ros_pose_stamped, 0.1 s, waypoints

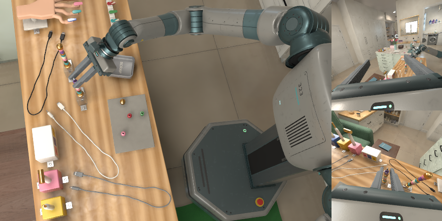R 757 -281 986, 69 27 -67, 36 -93 0, 25. L 633 274 1283, 60 -80 -7, -80 -60 0, 128. Base. Camera 602 218 2115, -12 -30 -95, -99 13 9
right_pose: {position: {x: 0.7571, y: -0.2812, z: 0.9856}, orientation: {x: -0.898, y: -0.169, z: -0.400, w: 0.076}}
right_gripper: {position: 0.0245}
left_pose: {position: {x: 0.6331, y: 0.2737, z: 1.2830}, orientation: {x: 0.655, y: -0.326, z: 0.609, w: 0.306}}
left_gripper: {position: 0.1280}
base: {forward: 0.0000, left: 0.0000, turn_left: 0.000}

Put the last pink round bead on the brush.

right_pose: {position: {x: 0.7458, y: -0.2852, z: 0.9896}, orientation: {x: -0.897, y: -0.173, z: -0.399, w: 0.076}}
left_pose: {position: {x: 0.6326, y: 0.2734, z: 1.2833}, orientation: {x: 0.655, y: -0.327, z: 0.609, w: 0.306}}
base: {forward: -0.0005, left: 0.0001, turn_left: 0.000}
